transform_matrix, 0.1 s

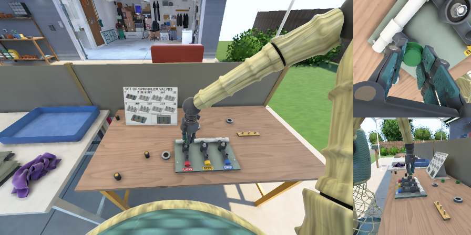R 574 -73 120, 0 1 -100, -87 -49 0, 28. Base. Head 0 41. Camera 134 -1 667, 76 -1 -65, -1 -100 0
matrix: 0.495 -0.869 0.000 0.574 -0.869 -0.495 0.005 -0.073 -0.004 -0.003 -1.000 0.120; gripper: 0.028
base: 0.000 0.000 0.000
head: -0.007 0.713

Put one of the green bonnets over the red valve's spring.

matrix: 0.494 -0.869 -0.001 0.574 -0.869 -0.494 0.001 -0.076 -0.002 0.000 -1.000 0.117; gripper: 0.023
